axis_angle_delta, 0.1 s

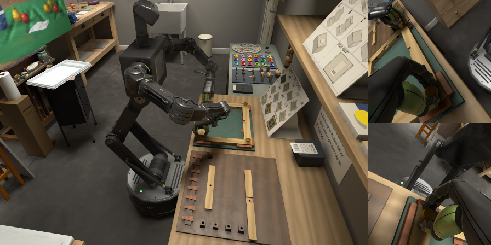R 358 -187 50, -1 0 -100, -99 14 1, 18, tips 15 30 124, 24 62 125, 6 65 125, -9 40 59, -21 40 53. L 346 179 52, 0 0 -100, 8 100 0, 18, tips 16 -32 124, 24 -63 125, 6 -67 125, -10 -41 58, -21 -41 52. Base. Camera 469 -1187 926, -16 77 -61, 98 18 -3

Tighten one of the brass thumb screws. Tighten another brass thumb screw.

right position: -0.1 -0.2 0.0; rotation: 0.00 -0.02 -1.00 28.5; gripper: 0.4; thumb: 0.3 1.8 -0.6; index: -0.2 -1.0 -0.3; middle: 0.0 -1.2 -0.4; ring: 0.0 0.1 -0.1; little: 0.0 0.0 -0.1
left position: 0.2 -0.1 -0.1; rotation: 0.00 0.00 -1.00 28.9; gripper: 0.3; thumb: 0.0 -1.9 -0.7; index: -0.1 0.8 -0.2; middle: 0.0 0.9 -0.3; ring: -0.1 0.0 -0.1; little: 0.0 0.0 0.0
base: 0.0 0.0 0.0
